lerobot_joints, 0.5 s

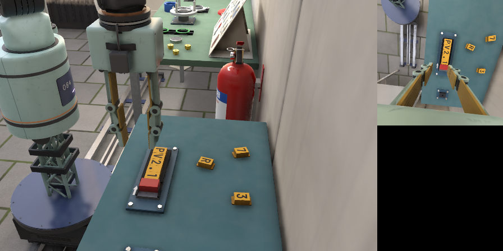R joints 46 37 100 0 42 45, 578 -559 149, 1 -1 -100, 100 -1 1, 53. Torso joints 157. Base. Camera 756 -1130 562, -10 83 -55, 99 12 0
{"j1.pos": 45.5, "j2.pos": 36.7, "j3.pos": 100.2, "j4.pos": -0.2, "j5.pos": 42.4, "j6.pos": 45.1, "grip.pos": 30, "t1.pos": 157.0, "forward.pos": 0.0, "left.pos": 0.0, "turn_left.pos": 0.0}

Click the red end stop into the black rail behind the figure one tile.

{"j1.pos": 45.5, "j2.pos": 36.6, "j3.pos": 99.8, "j4.pos": -0.2, "j5.pos": 43.4, "j6.pos": 45.1, "grip.pos": 30, "t1.pos": 156.9, "forward.pos": 0.0, "left.pos": 0.0, "turn_left.pos": 0.0}
